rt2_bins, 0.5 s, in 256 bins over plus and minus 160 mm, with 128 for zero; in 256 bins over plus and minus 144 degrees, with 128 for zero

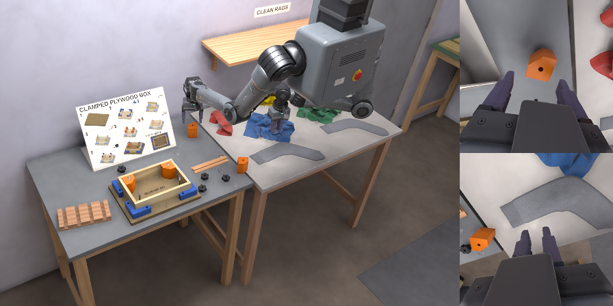R 230 -19 167, 1 0 -100, -23 -97 0, 22. L 556 245 107, 0 1 -100, -46 -89 0, 73. Base. Camera -944 1244 1420, 59 -49 -64, -59 -80 8

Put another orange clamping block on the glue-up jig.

0 128 128 128 128 128 128 195 130 124 117 128 128 126 56 128 128 128
